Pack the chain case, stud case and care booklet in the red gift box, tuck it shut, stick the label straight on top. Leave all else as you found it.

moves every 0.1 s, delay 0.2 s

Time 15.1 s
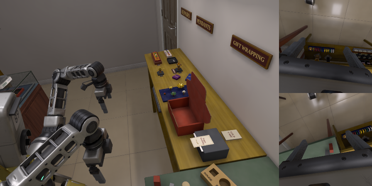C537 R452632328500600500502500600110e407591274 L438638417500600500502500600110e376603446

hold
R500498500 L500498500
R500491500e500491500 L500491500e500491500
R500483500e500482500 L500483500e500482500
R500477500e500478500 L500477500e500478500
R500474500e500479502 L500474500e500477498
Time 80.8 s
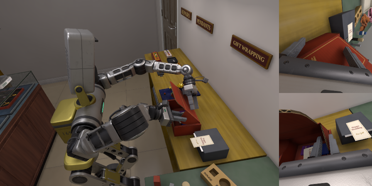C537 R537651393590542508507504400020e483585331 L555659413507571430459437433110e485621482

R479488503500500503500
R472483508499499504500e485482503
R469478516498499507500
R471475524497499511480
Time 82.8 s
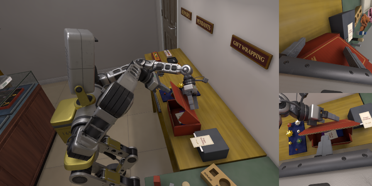C537 R521626418568573506508500400000e474573344 L555659413507571430459438433110e485621482

R509497501499502507500
R505503501
R500507500500501500500
R496510500500500497500
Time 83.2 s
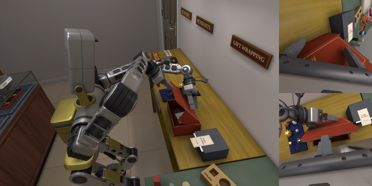C537 R525623418558582502504500400000e477575346 L555660413507571430459438433110e485621482

R495511499501500495500
R494511499501500495500 L500501499500501500500
R494511499500500495500 L500501498500502500500
R495511500500500494500 L499500497500502500500
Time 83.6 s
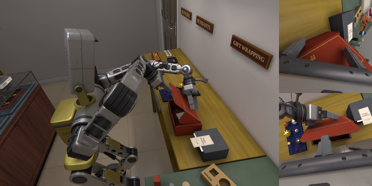C537 R523627418562579502503500400000e477575346 L555659413507571430459438433110e485621482

R495512500500500494500 L499500497500502500500
R496512500500500494500 L499500497500503500500
R497513500500500494500 L499499496500503500500
R498512500501500495500
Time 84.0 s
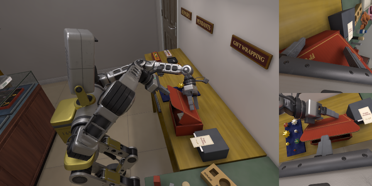C537 R520631418569573502503500400000e475574347 L554660412505571430457438435110e486621480

R499511500501500496500 L498499496499502501500
R501508500500500497500 L498499497499501501500
R503506500
hold
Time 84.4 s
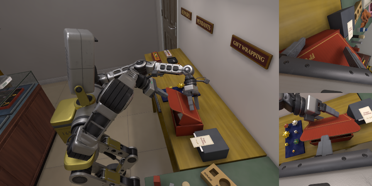C537 R518635418574567503503500400000e474573348 L555660412503571429454438436110e486621478

hold
R503507500500500500500
R502511500500500498500
R501516500500500496500
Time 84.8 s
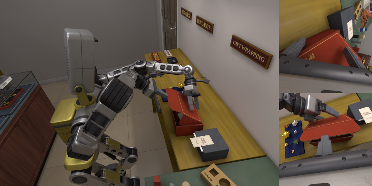C537 R518635418575566502503500400000e474573349 L555660412503571429454438436110e486622478

R502521500500500495500e500502512
R503525500500500495500
R505525500501500496500
R507523501501500497500
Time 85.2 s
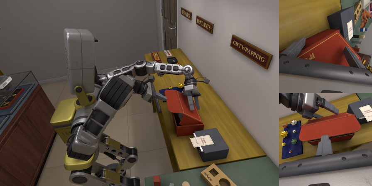C537 R517641418579561502503500400000e473573352 L555660412503571429454438436110e486622478

R509522501500500497500
R511521501500500497500
R514519501500500497500
R515515501
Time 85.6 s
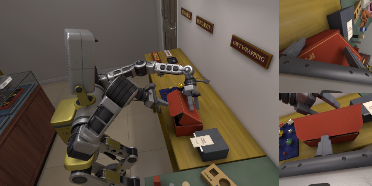C537 R519651418582557502503500400000e476576358 L554660412502571429454438436110e486622478

R516512501500500501500e507507502
R516507501500499503500e506505497
R514504501500499505500e505504494
R509501500500500504500
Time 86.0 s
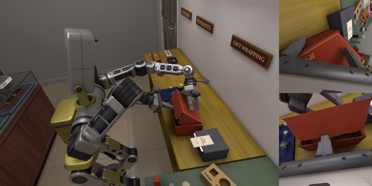C537 R526657418583556502503500400000e480580361 L554660412502571429455438436110e486621478

R505500500
hold
hold
hold
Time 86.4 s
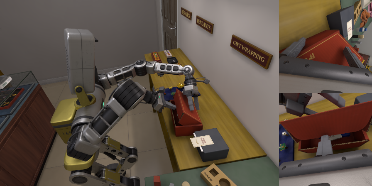C537 R529657418580560502503500400000e481581359 L554660411502570429455437436110e486622478

R501501499500500501500 L499500499502501499500
R500502499500500502500 L498501499503503498500
R499504498500500502500 L496503499504505496500
R499505498500500503500 L496504499506505495500
R498506497 L496504499506506495500
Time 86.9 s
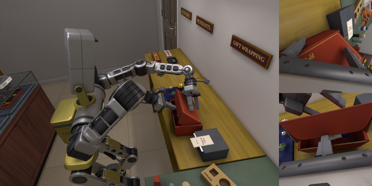C537 R529658418579561503503500400000e481582358 L554659411502572431452440436110e486621478

R496505497500500502500 L496504499506506496500
R496504497 L496504500505505497500
R497502498 L497504500504505497500
R498501498 L498503500503503498500
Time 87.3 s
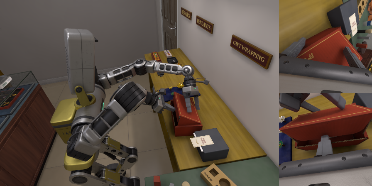C537 R527660417577564503503500400000e482582357 L553660411502577436444448436110e486619478

hold
L499502500502501499500
R501500500
hold
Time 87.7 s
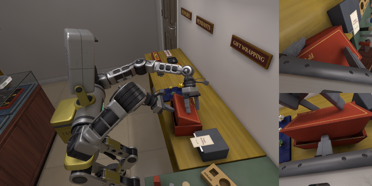C537 R526661416577564503503500400000e482582357 L552661411502578438440451437110e486619477

hold
L499503500502501500500
R500500500 L499503500505502500500
R498499500 L499504500508504500500
R496498500 L499504500510506500500
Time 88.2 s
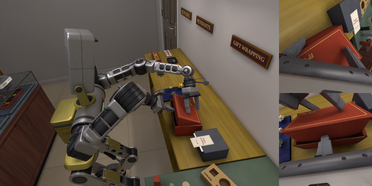C537 R526661416577564503503500400000e482582357 L552661411502579439440452436110e486619477

R491497498498500500500 L499506499511507498500
R487496495496499500522 L499507499512507497500
R487496490493496500500 L500508499512507497500
R490496484489494501500 L500509499511507496500
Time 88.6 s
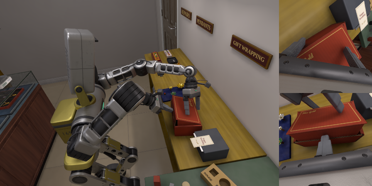C537 R523660416576564501503498400000e481581357 L552662411498587450433462436110e488617471

R494498479485493501500 L501510499510506497500
R497498477483492501500e491489492 L501509499509504498500
R498498475483492501500 L501508500507502498500
R498497475483492501500 L501505500504501498500
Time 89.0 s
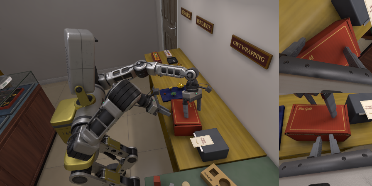C537 R519658408576565497513480403022e479578354 L551665410498593464426474438110e488615464

R498498475482492501500 L501500500503501499500
R499498476482492502500 L501495500
R499498476482492501500 L502484502
R499498476483492501500 L502473505500498500460
